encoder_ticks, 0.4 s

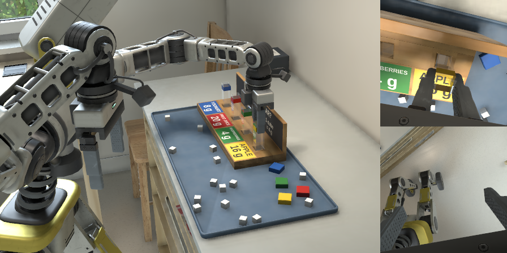R joints 157 69 -111 119 133 -115 56, 260 -292 1177, 0 0 -100, 0 -100 0, 110. L joints 86 55 -81 90 88 -96 57, 484 306 950, 0 0 -100, 38 -93 0, 24. Torso joints 386. Base. Camera 548 -1032 1624, -17 88 -45, 99 16 -6
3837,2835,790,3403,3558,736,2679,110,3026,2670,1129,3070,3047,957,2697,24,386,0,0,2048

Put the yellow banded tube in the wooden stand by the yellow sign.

3838,2835,790,3403,3558,736,2680,110,3025,2671,1129,3071,3046,958,2697,39,386,0,0,2048
